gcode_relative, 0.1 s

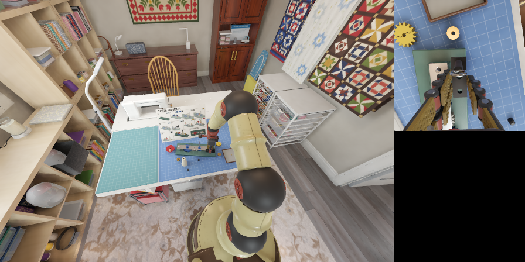R 552 -82 98, 0 1 -100, -94 33 1, 25. Camera 52 169 988, 61 -18 -77, -28 -96 0

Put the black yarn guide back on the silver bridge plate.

G91 G1 X9.6 Y-5.1 Z-0.9 A-0.2 B-0.1 C-0.2 S15.5
